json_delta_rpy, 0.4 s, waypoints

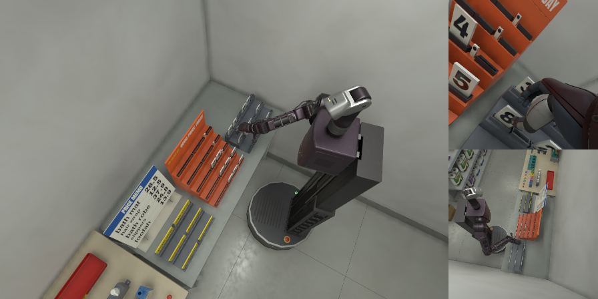R 424 -208 135, 14 -3 -99, 97 -20 14, 27, tips 13 20 104, 20 59 105, 6 59 106, -8 34 55, -18 33 50. Base. Camera 278 558 1483, 14 -42 -90, -95 -30 -1

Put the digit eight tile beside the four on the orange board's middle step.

{"arm": {"position": {"x": 1.2, "y": -1.1, "z": -16.1}, "rotation": {"roll": -0.2, "pitch": 0.4, "yaw": 0.0}, "grip": 0.22, "thumb": {"thumb_x": 0.0, "thumb_y": 4.0, "thumb_z": 0.0}, "index": {"index_x": 0.0, "index_y": -5.0, "index_z": 0.0}, "middle": {"middle_x": 0.0, "middle_y": -6.0, "middle_z": 0.0}, "ring": {"ring_x": 0.0, "ring_y": 0.0, "ring_z": 0.1}, "little": {"little_x": 0.2, "little_y": 0.0, "little_z": 0.1}}}
